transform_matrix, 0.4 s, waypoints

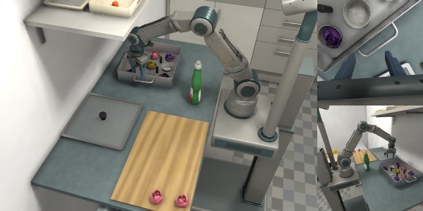R 603 -21 1080, 1 -1 -100, -86 51 -1, 59. Base. Camera 157 1192 2118, 19 -68 -70, -96 -26 0
matrix: -0.506 -0.862 0.008 0.603 -0.862 0.506 -0.006 -0.021 0.001 -0.010 -1.000 1.080; gripper: 0.059
base: 0.000 0.000 0.000

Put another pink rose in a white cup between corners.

matrix: -0.506 -0.863 0.007 0.543 -0.863 0.506 0.002 0.115 -0.006 -0.005 -1.000 1.080
